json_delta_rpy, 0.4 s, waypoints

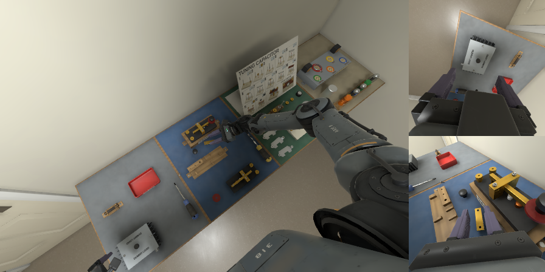R 453 -265 47, 33 76 -56, 91 -41 0, 34. L 221 325 219, 11 -9 -99, 99 14 10, 94. Base. Head -36 69. Camera 205 -33 956, 29 -22 -93, -59 -81 0

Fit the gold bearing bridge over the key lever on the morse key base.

{"right": {"position": {"x": -0.5, "y": 0.0, "z": -3.9}, "rotation": {"roll": -0.2, "pitch": -0.3, "yaw": -0.3}}, "left": {"position": {"x": 0.2, "y": -0.1, "z": 0.6}}, "base": {"forward": 0.0, "left": 0.1, "turn_left": 0.0}, "head": {"pan": 0.1, "tilt": 0.0}}
